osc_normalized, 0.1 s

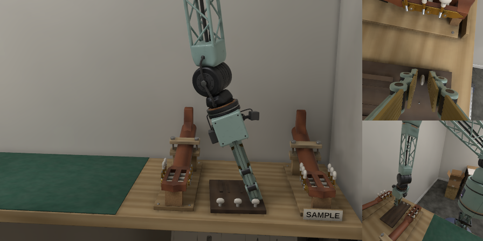R 703 440 42, 36 2 -93, 6 -100 0, 24. Camera 632 -880 513, -10 97 -20, 99 10 1

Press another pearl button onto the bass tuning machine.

[0.000, 0.000, 0.000, 0.000, 0.000, 0.000, 1.00]
